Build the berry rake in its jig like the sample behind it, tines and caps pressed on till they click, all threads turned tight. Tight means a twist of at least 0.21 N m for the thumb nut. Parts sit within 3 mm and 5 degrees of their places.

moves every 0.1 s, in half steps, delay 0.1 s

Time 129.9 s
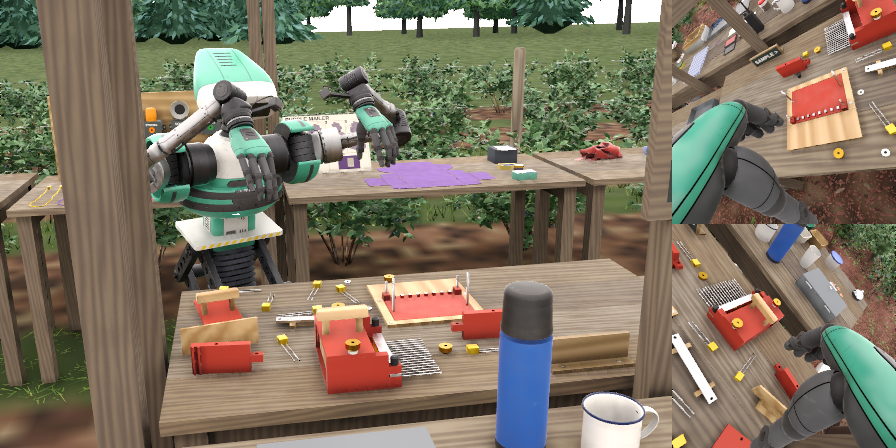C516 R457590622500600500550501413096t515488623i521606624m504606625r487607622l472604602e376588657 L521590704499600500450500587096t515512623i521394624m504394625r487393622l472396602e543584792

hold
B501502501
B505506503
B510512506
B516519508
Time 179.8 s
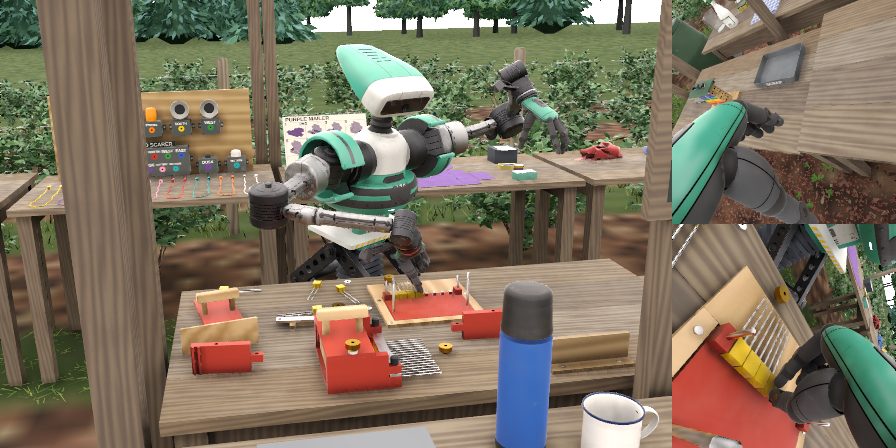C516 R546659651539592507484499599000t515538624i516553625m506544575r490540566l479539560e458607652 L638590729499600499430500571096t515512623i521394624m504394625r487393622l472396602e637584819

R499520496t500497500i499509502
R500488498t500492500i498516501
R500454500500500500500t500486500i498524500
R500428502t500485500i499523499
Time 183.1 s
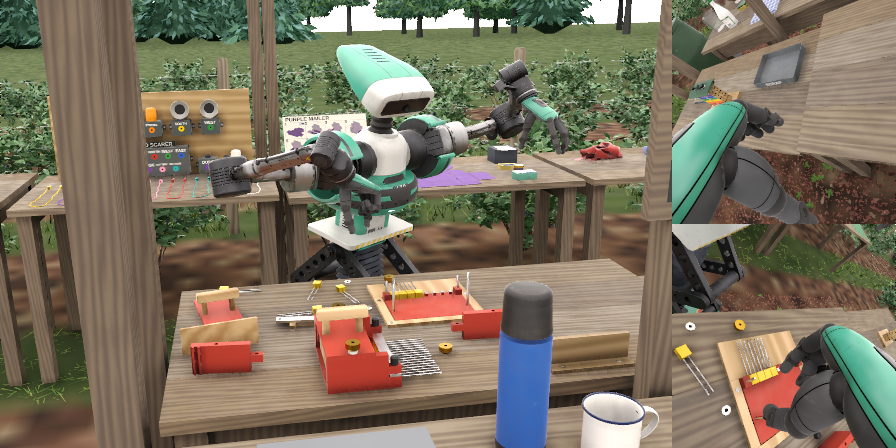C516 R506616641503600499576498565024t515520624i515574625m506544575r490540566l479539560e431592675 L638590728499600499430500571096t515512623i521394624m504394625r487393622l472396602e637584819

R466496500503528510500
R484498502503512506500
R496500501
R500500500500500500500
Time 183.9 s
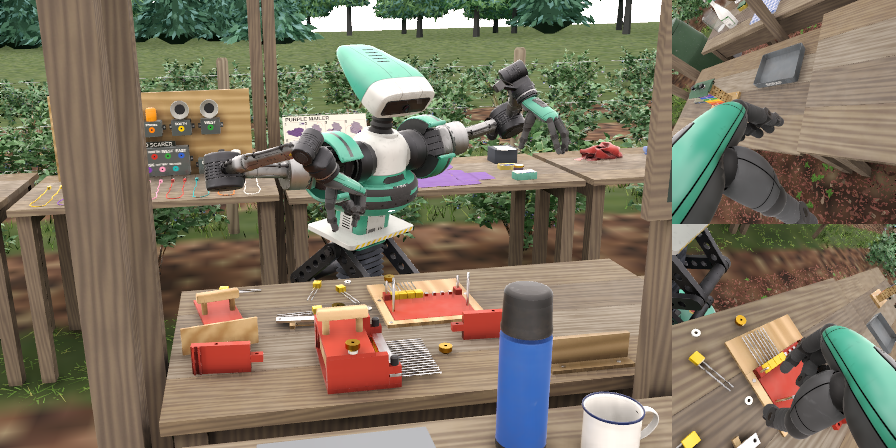C516 R502616641500600500582500557024t515520624i515574625m506544575r490540566l479539560e428591680 L638590728499600499430500571096t515512623i521394624m504394625r487393622l472396602e637584819

R496508499500522500500
R494508499500524500500
R496510501500528500500
R494512499500534500500
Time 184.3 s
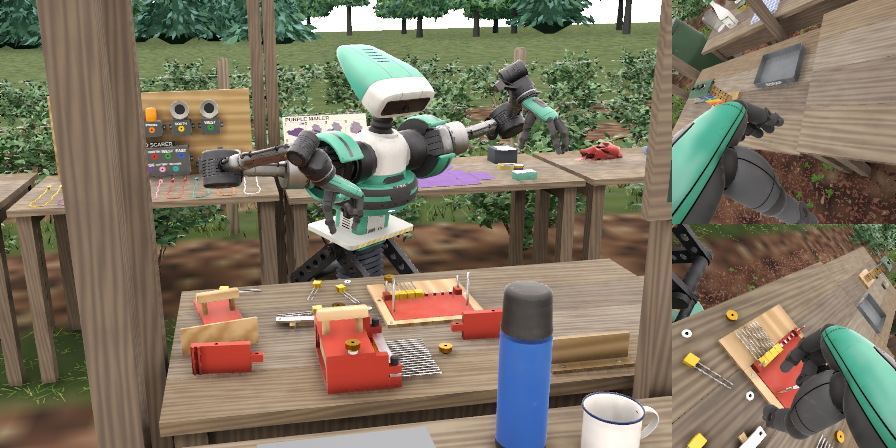C516 R501618641500600500590500543025t515519624i515575625m506544575r490540566l479539560e426590685 L638590728499600499430500571096t515512623i521394624m504394625r487393622l472396602e637584819

R494514499500538500500
R492514497500540500500
R494514499500540498500
R494514499500540498500
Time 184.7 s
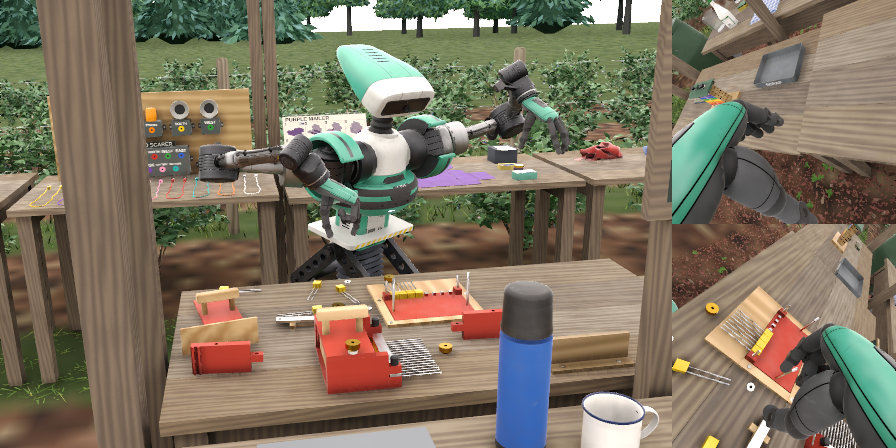C516 R500621641500600500599500517025t515519624i515575625m506544575r490540566l479539560e422588693 L638590728499600499430500571096t515512623i521394624m504394625r487393622l472396602e637584819

R492514499500540500500
R492514499500540500500
R494514499498540500500
R494514499498540500500
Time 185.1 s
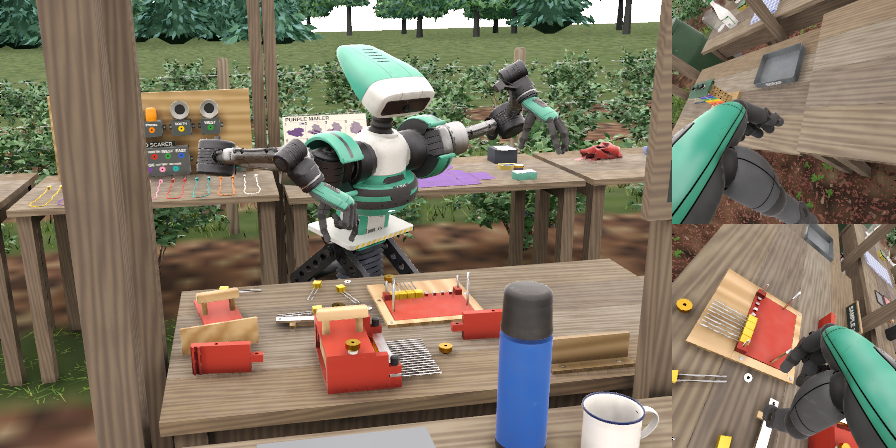C516 R499624640500600500599500489025t515519624i515575625m506544575r490540566l479539560e420585702 L638590728499600499430500571096t515512623i521394624m504394625r487393622l472396602e637584819

R494514499500538500500
R492514499500538500500
R494514497500540500500
R492514497500540500500
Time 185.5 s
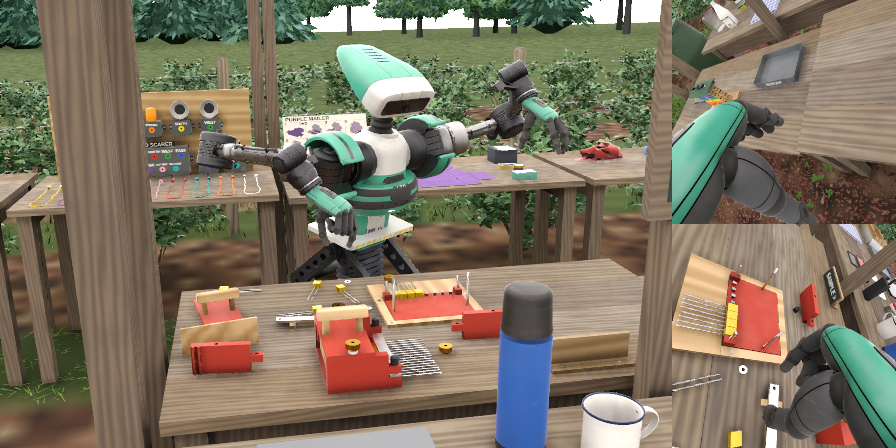C516 R497627640500600500593500463025t515519624i515575625m506544575r490540566l479539560e420582710 L638590728499600499430500571096t515512623i521394624m504394625r487393622l472396602e637584819

R494514499500540500500
R494514499498540500500e500490530
R494514499498540500500e499504522
R494514499500538498500e496508519
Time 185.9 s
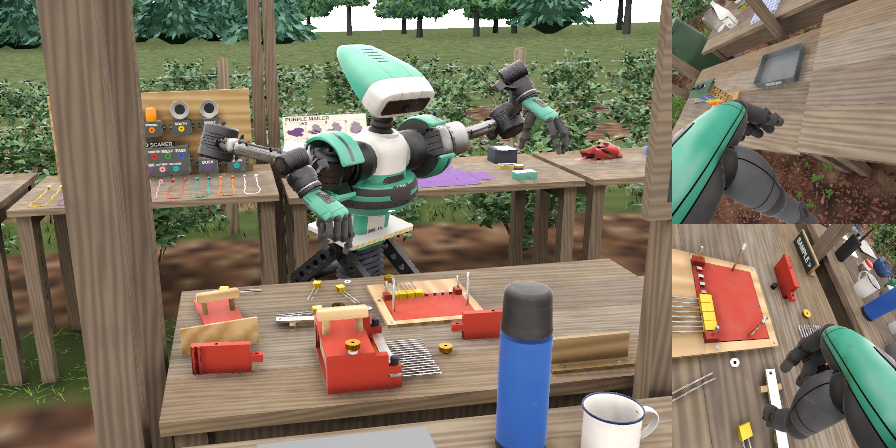C516 R496630640500600500579500439025t515519624i515575625m506544575r490540566l479539560e420579715 L638590728499600499430500571096t515512623i521394624m504394625r487393622l472396602e637584819

R492514497500538500500e498504516
R494512497500538500500e498504512
R496508499500526500500e499504506
hold
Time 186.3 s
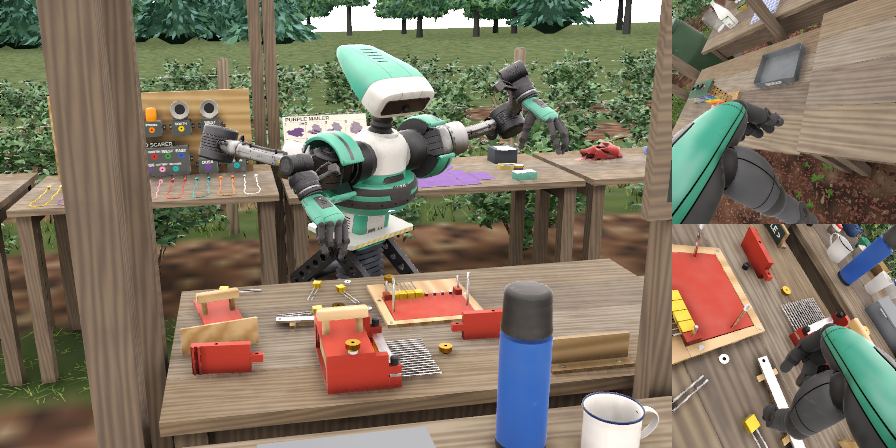C516 R495632639501600500562500422025t515519624i515575625m506544575r490540566l479539560e420580718 L638590728499600499430500571096t515512623i521394624m504394625r487393622l472396602e637584819

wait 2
R500500500
R500502500
L500502500
Re498486496 Le497494504
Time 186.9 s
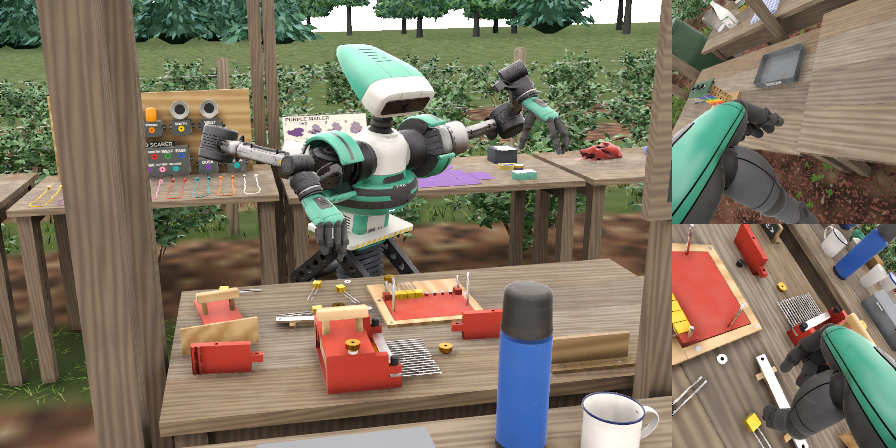C516 R495632639500600500562500421025t515519624i515575625m506544575r490540566l479539560e420580718 L638590728499600499430500571096t515512623i521394624m504394625r487393622l472396602e637584819

R500500500e497478492 Le495488509
Re495470491 Le494480513
Re495470489 Le492480513
Re494466487 L500502500e492476515
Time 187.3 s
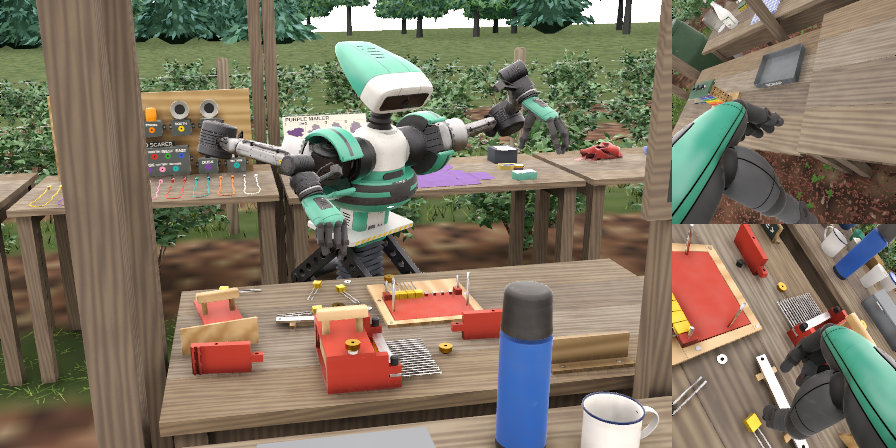C516 R495632639500600500562500422025t515519624i515575625m506544575r490540566l479539560e419575716 L638590728499600500430500571096t515512623i521394624m504394625r487393622l472396602e636581821

Re492462483 Le490472517
Re492458481 Le490470517
Re493456479 Le490466517
R500502500e493458479 Le490466517
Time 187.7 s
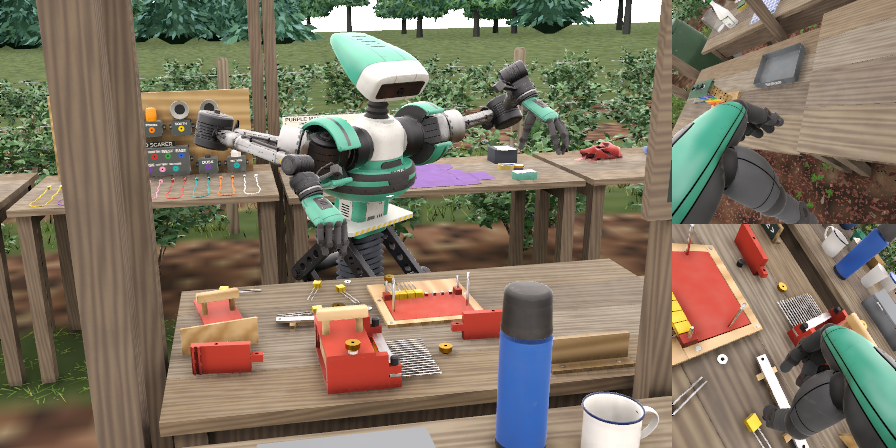C516 R495632639500600500562500422025t515519624i515575625m506544575r490540566l479539560e417567713 L638590728499600499430500571096t515512623i521394624m504394625r487393622l472396602e634575825

Re493460477 Le490464517
Re495460476 Le490464517
Re495462476 L500500500e490464515
Re495466476 Le492466513
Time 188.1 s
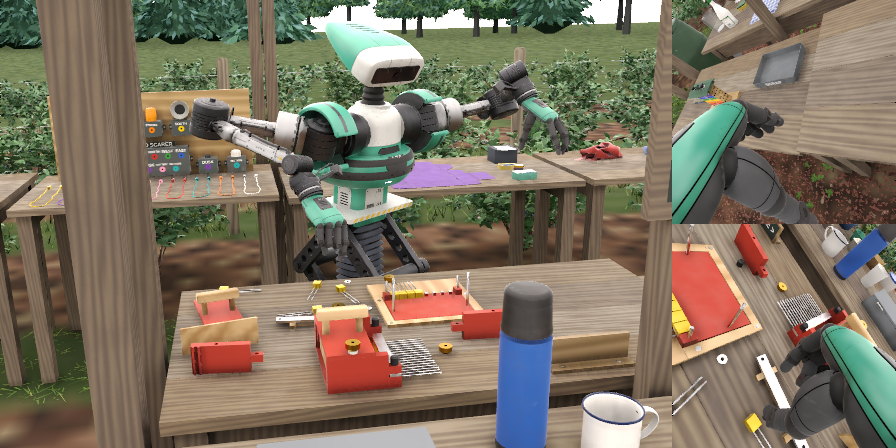C516 R495633639500600500562500422025t515519624i515575625m506544575r490540566l479539560e416559708 L638590728499600500430500571096t515512623i521394624m504394625r487393622l472396602e632568828

Re495468476 Le492464513
Re497468476 L500500500e492462513
Re497470478 Le491462511
R500498500e497474480 L500500502e493464509
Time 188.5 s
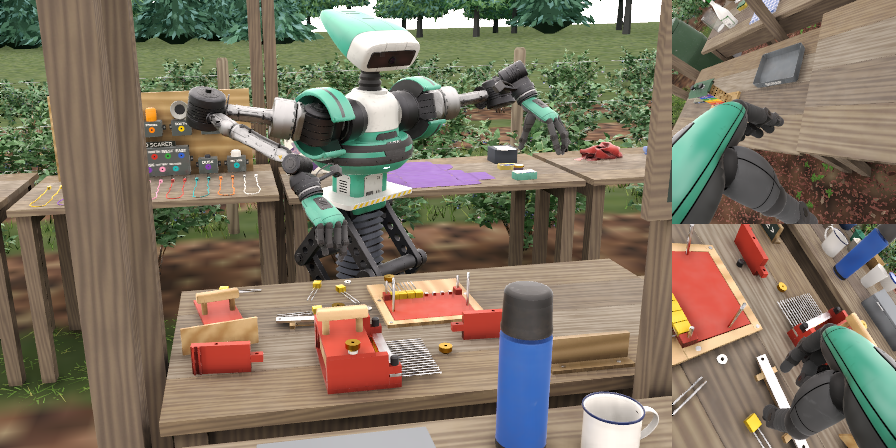C516 R495633639500600500562500422025t515519624i515575625m506544575r490540566l479539560e415553704 L638590728499600499429500571096t515512623i521394624m504394625r487393622l472396602e630560830

Re498476482 Le495468509
Re500480484 L498498500e495474507
Re500484488 Le497478504
R500498500e501488492 Le498482502
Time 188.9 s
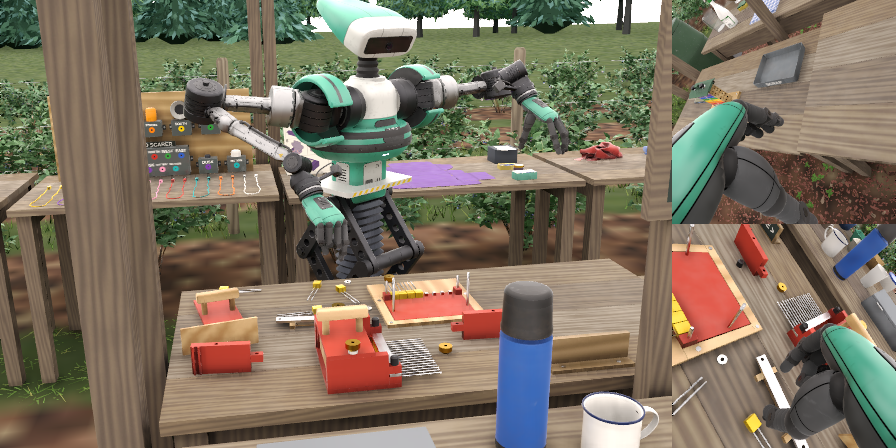C516 R495633639500600500562500422025t515519624i515575625m506544575r490540566l479539560e415549700 L638590728499600499429500571096t515512623i521394624m504394625r487393622l472396602e629555831

Re499490494 Le498486502
L500496500
L500496500
hold
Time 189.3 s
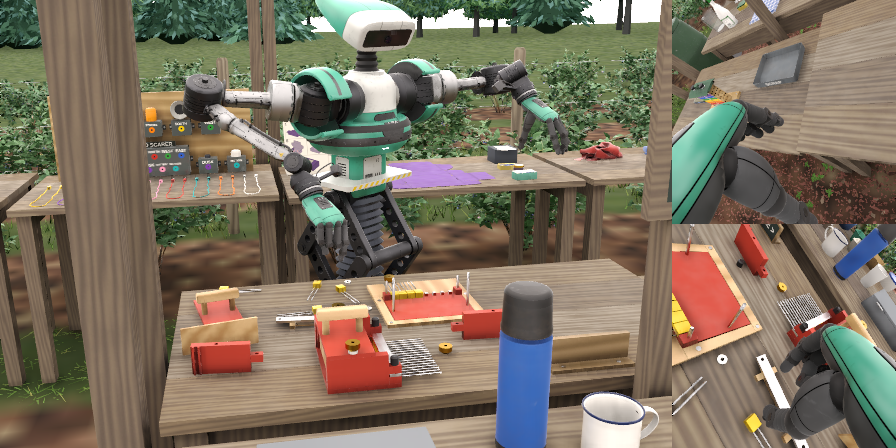C516 R495633639500600500562500422025t515519624i515575625m506544575r490540566l479539560e415547699 L638590728499600499429500571096t515512623i521394624m504394625r487393622l472396602e629553831

hold
hold
R500498500500502500500
R498504500500516500500
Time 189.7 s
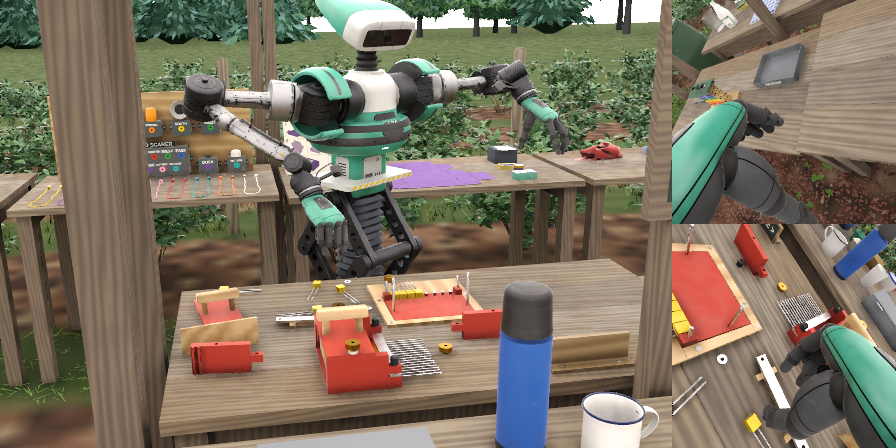C516 R495633639500600500562500421025t515519624i515575625m506544575r490540566l479539560e415548699 L638590728499600499429500571096t515512623i521394624m504394625r487393622l472396602e629553831

R496510499500530500500
R494514499500538500500
R494514497500540500500
R494514497500540500500
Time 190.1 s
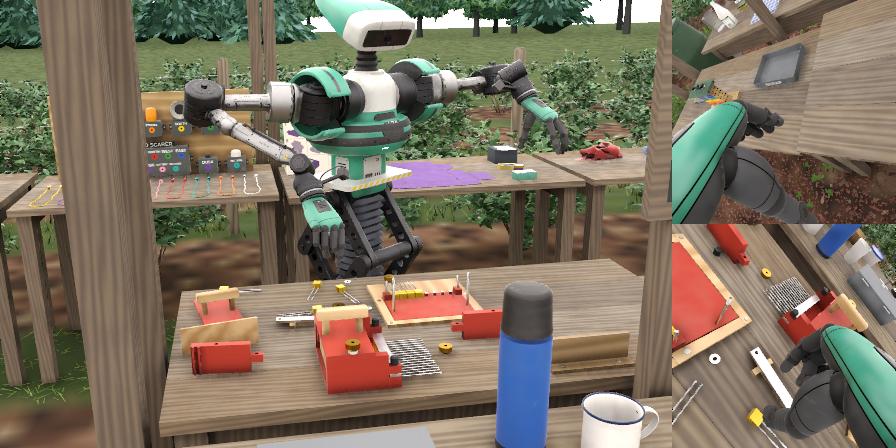C516 R494635639500600500542500409025t515519624i515575625m506544575r490540566l479539560e415552699 L638590728499600499429500571096t515512623i521394624m504394625r487393622l472396602e629553831

R494514497500540500500
R492514499500540500500
R494514499498540500500
R494514499498540500500
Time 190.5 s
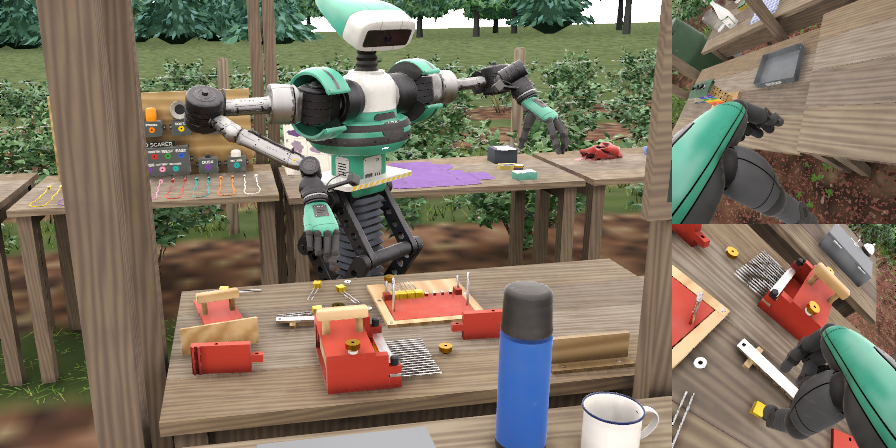C516 R492638638500600500515500401025t515519624i515575625m506544575r490540566l479539560e416555695 L638590728499600499429500571096t515512623i521394624m504394625r487393622l472396602e629553831

R494514497500540500500
R492514497500540500500
R494516497500540502500
R494516499500540502500
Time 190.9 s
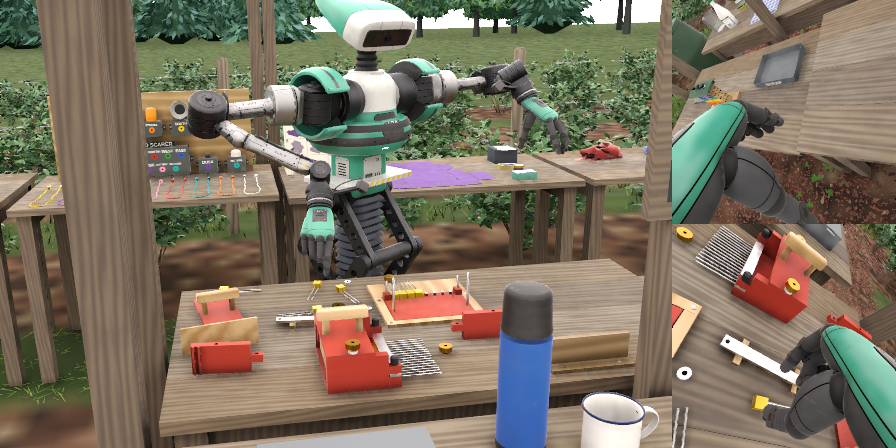C516 R491641638500600499488499401025t515519624i515575625m506544575r490540566l479539560e420557688 L638590728499600499429500571096t515512623i521394624m504394625r487393622l472396602e629553831

R494516499500540500500
R494516499500540500500
R494516499500538500500
R494516497502538500500
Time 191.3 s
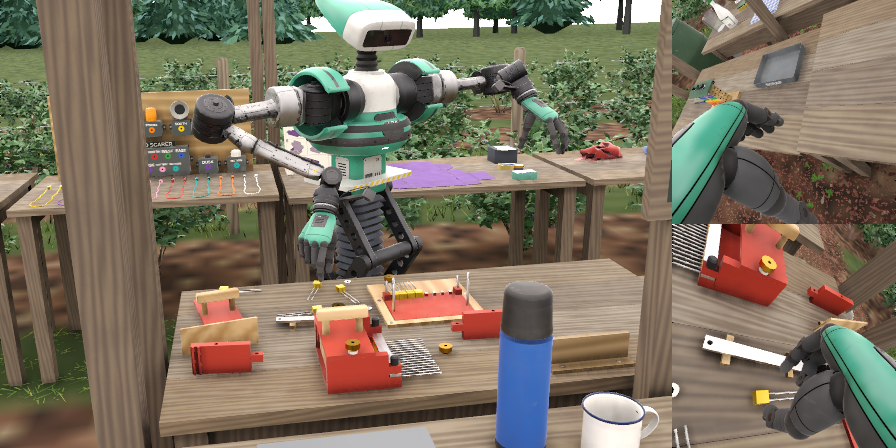C516 R489645638500600499461499408025t515519624i515575625m506544575r490540566l479539560e425559680 L638590728499600499429500571096t515512623i521394624m504394625r487393622l472396602e629553831

R494516497500540500500
R494516499500540500500
R494518499500540500500
R492518499502540500500
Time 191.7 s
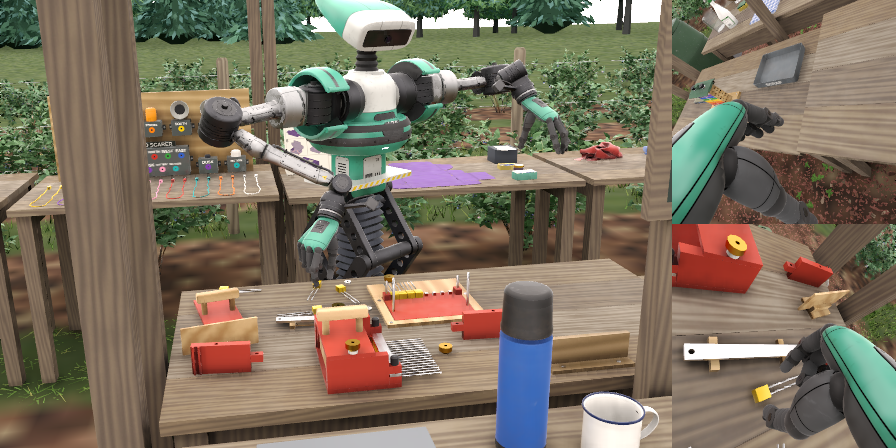C516 R488648637501600499438500422025t515519624i515575625m506544575r490540566l479539560e431560674 L638590728499600499429500571096t515512623i521394624m504394625r487393622l472396602e629553831

R492518499502540500500
R494518499500538500500
R494518499500538500500
R494520499500540502500
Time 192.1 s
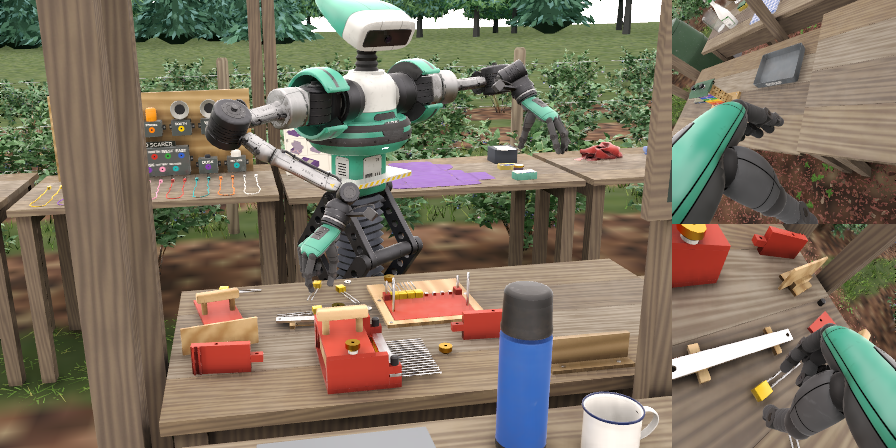C516 R487652637500600499419500441025t515519624i515575625m506544575r490540566l479539560e436561668 L638590728499600499429500571096t515512623i521394624m504394625r487393622l472396602e629553831

R494522497502540500500
R494522497502538500500
R494522497500538500500
R494530499500536500500
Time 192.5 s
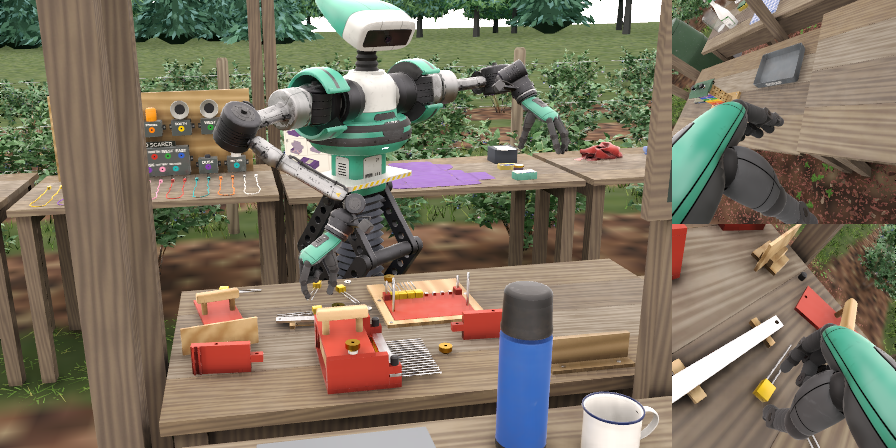C516 R485657636500600500406500466025t515519624i515575625m506544575r490540566l479539560e442562664 L638590728499600499429500571096t515512623i521394624m504394625r487393622l472396602e629553831

R494536499500532500500e534506480
R496526501500520500500e524498485
R500510500e513498492
hold
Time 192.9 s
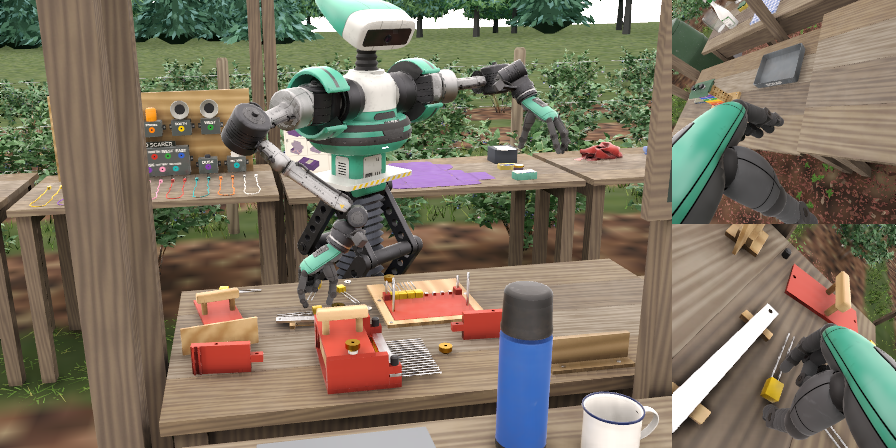C516 R485662636500600499402500480025t515519624i515575625m506544575r490540566l479539560e447562661 L638590728499600499429500571096t515512623i521394624m504394625r487393622l472396602e629552831

hold
hold
hold
R500506498502500500500t500503500i500497500
R498512498t500509500i500492500
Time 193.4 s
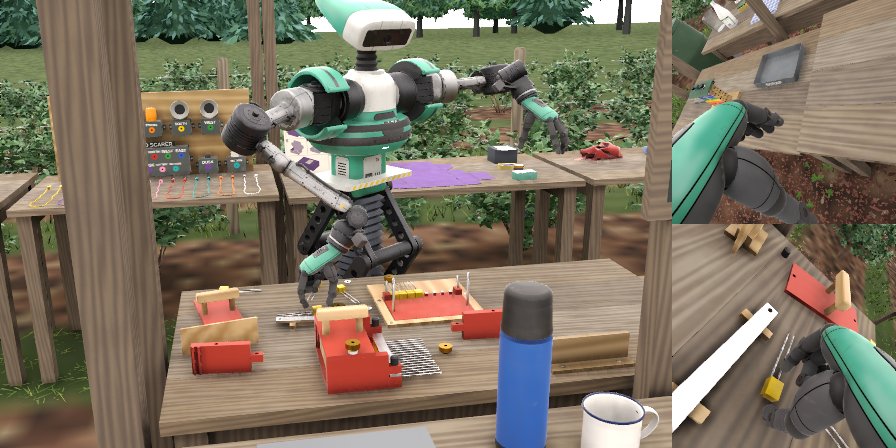C516 R485662636500600500402500480025t515519624i515575625m506544575r490540566l479539560e447563661 L638590728499600499429500571096t515512623i521394624m504394625r487393622l472396602e629553831

R498514498t500512500i500488500
R500512500t500512500i500488500
Rt500503499i500497499m500500499
Rt501508497i501492497m500500498r500500499l500500498
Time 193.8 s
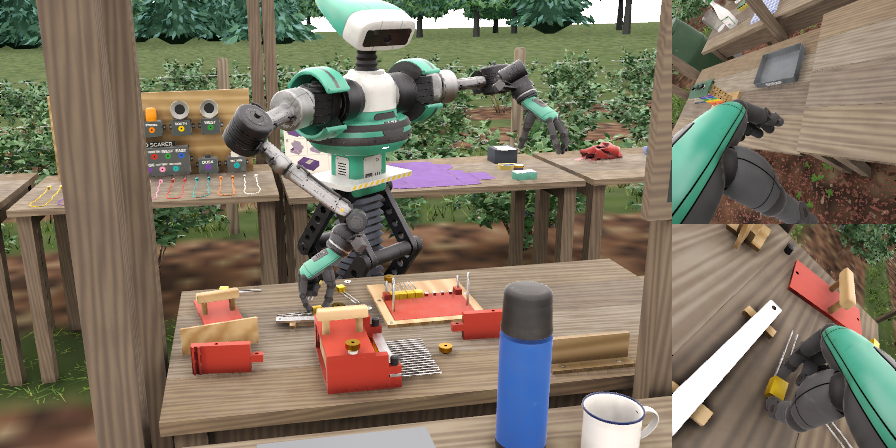C516 R484664636500600500402500480009t515530625i515564626m506544575r490540566l479539560e448563660 L638590728499600499429500571096t515512623i521394624m504394625r487393622l472396602e629553831

Rt502515495i503485495m500500497r500500497l500500497
Rt502519494i503482494m500500497
Rm500500497r500500497l501500497
Rm500500497r500500497
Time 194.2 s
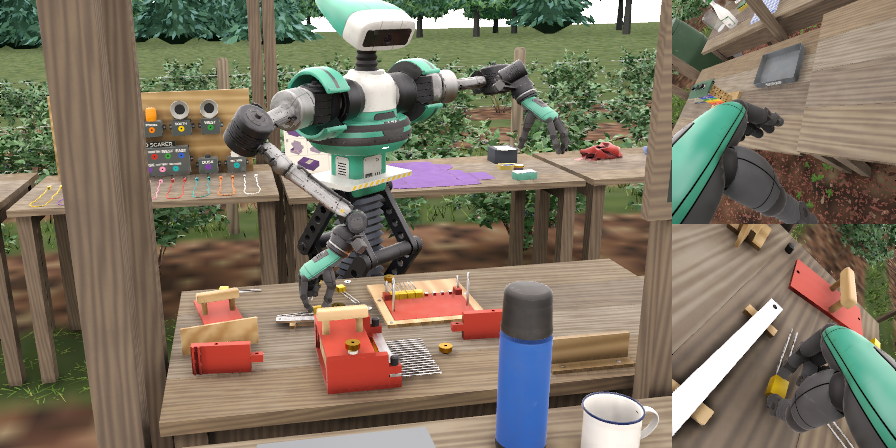C516 R484664636500600500402500480007t515531624i516563625m506544572r490540563l479539557e448563660 L638590728499600499429500571096t515512623i521394624m504394625r487393622l472396602e629553831

Rm500500497l501501498
Rt502515495i502486495m500500497r500500497l500500498
Rt501509498i501492498m500500497l500500498
Rt501507498i501493498m500500497r500501497l500500498
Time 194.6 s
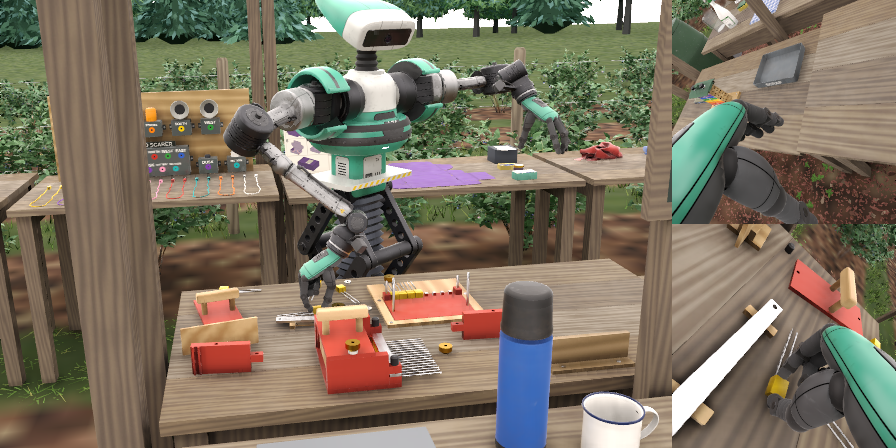C516 R484664636500600500402500480008t515531624i516563625m506544567r490540559l479539554e448563660 L638590728499600499429500571096t515512623i521394624m504394625r487393622l472396602e629553831

Rm500500497l500501498
R500486500m500500497
R500458498r499501498l500501499
R502424500500496500500
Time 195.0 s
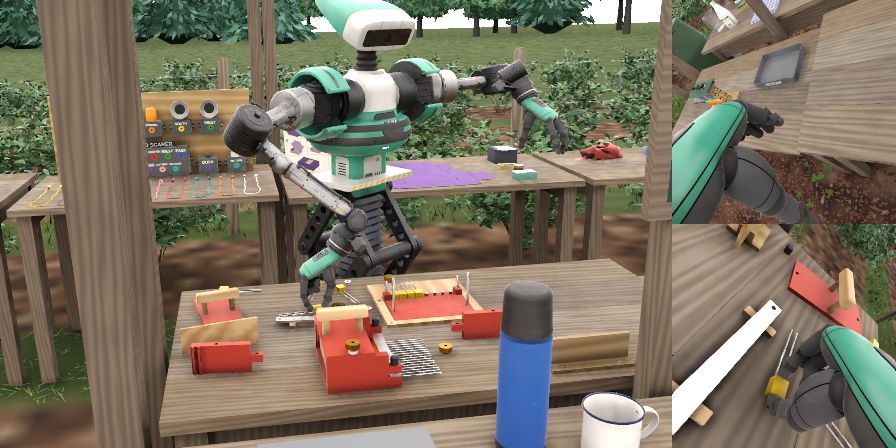C516 R484661636500600500402500480008t515531624i516563625m506544564r490541557l479540552e446563661 L638590728499600499429500571096t515512623i521394624m504394625r487393622l472396602e629553831

R504394501500488500500m500501499r499501499l500501499
R513396504500470502500t501509498i501491498r500502499
R527422507500446502500t501511497i501489497
R537456509500430500500t501513496i501487496l500501500
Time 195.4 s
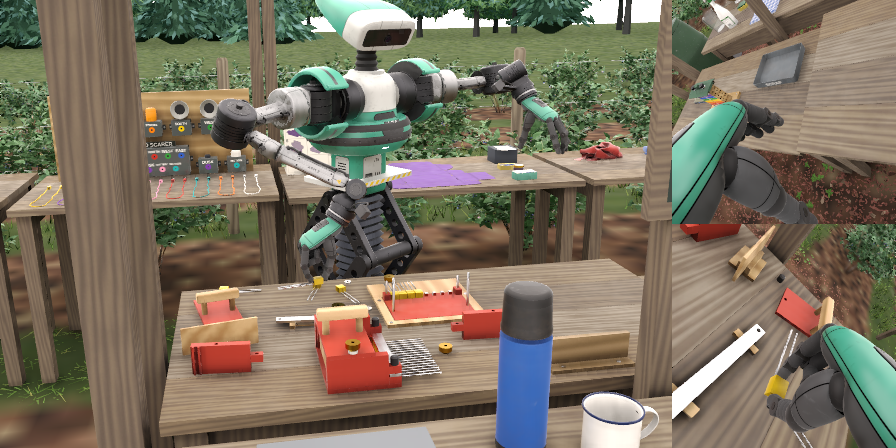C516 R487643637500600501408500462008t515531624i515563625m506545563r490543556l478541551e437560667 L638590728499600499429500571096t515512623i521394624m504394625r487393622l472396602e629553831

R539474509500422500500t501515495i502485495
R539484509500422500500t502517494i503483494
R539488509500422500500t501515496i502485495
R538490511500422500500t502516495i503483494
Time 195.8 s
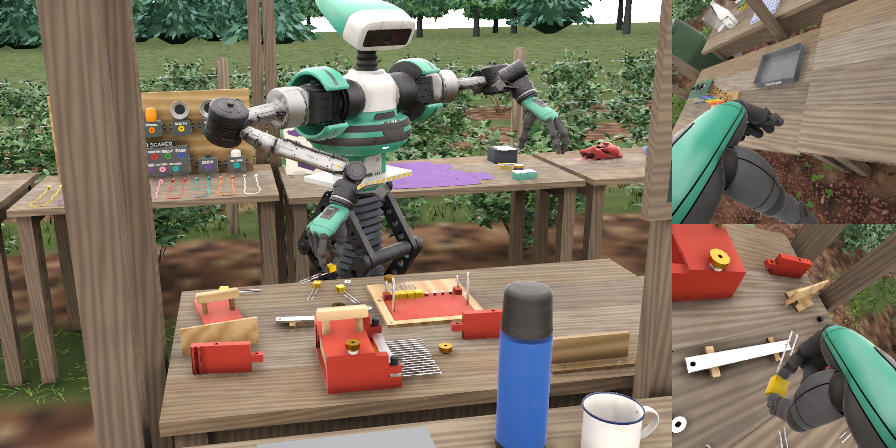C516 R495639638499600501440500420008t515532624i515563625m506545563r490543556l478542551e432559672 L638590728499600499429500571096t515512623i521394624m504394625r487393622l472396602e629553831

R538492511500422500500t502517495i503482494
R538496511500422498500t502517494e467498539
R539498509500422498500e471500540
R539498509500422498500
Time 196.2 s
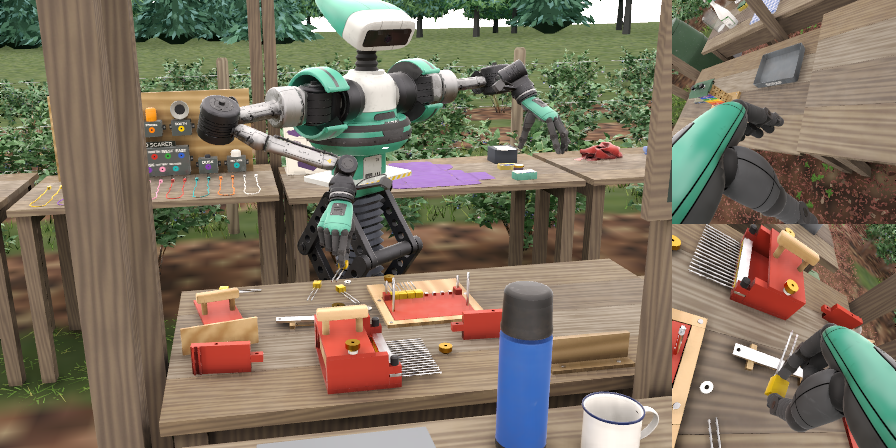C516 R503638640499600501490501401008t515532624i515563625m506545563r490543556l478542551e426559678 L638590728499600499429500571096t515512623i521394624m504394625r487393622l472396602e629553831

R539496509500422498500
R538502511500422500500
R537502509500422500500
R537502509502422498500
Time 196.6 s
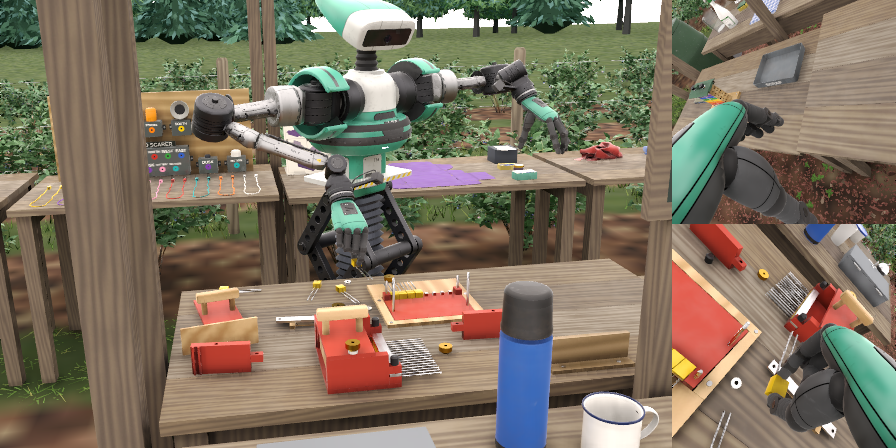C516 R510638642498600500543501410007t515532624i515563625m506545563r490543556l478542551e423557683 L638590728499600499429500571096t515512623i521394624m504394625r487393622l472396602e629553831

R537502509502422498500
R537502509502422500500
R539502509502422500500e517498478
R539502509502422500500e521504473
